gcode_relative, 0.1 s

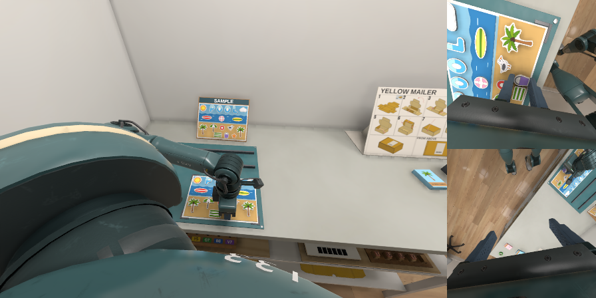R 408 -85 505, 0 0 -100, 0 100 0, 110. L 292 242 26, 0 0 -100, -76 -65 0, 30. Base. Head 45 42. Camera 89 59 548, 52 52 -67, 71 -71 0

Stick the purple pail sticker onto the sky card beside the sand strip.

T2 G91 G1 X0.2 Y0.3 Z-2.8 A0.0 B0.0 C0.0 S27.0
